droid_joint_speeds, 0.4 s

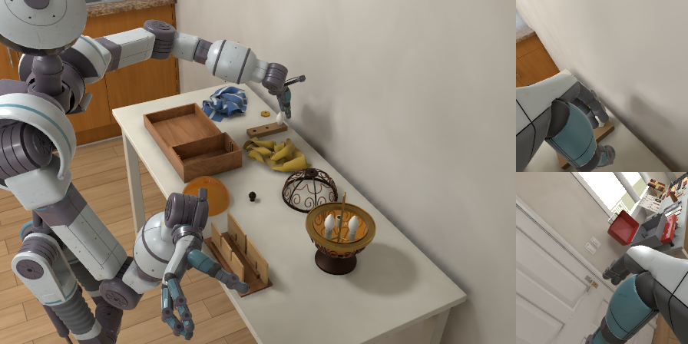R joints 30 -1 22 133 -63 -81 101, 490 -588 479, 69 -68 -25, -70 -72 0, 119, tips 21 -14 152, 30 130 154, 6 130 155. L joints 70 67 -77 77 43 -78 123, 690 729 147, 25 3 -97, 15 -99 1, 41, tips 22 -28 153, 33 -88 154, 9 -89 155. Torso joints 561. Base. Camera 558 -1369 1379, 1 80 -59, 100 1 2

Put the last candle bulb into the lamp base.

[0.00, 0.00, 0.00, 0.00, 0.00, 0.00, 0.00, 0.00, 0.000, 0.000, 0.000, 0.000, 0.000, 0.000, 0.000, 0.000, 0.000, -0.14, -0.01, 0.06, -0.37, 0.03, 0.23, -0.01, 0.66, 0.000, 0.000, 0.000, 0.000, 0.000, 0.000, 0.000, 0.000, 0.000, 0.000, 0.000, 0.000, 0.000]
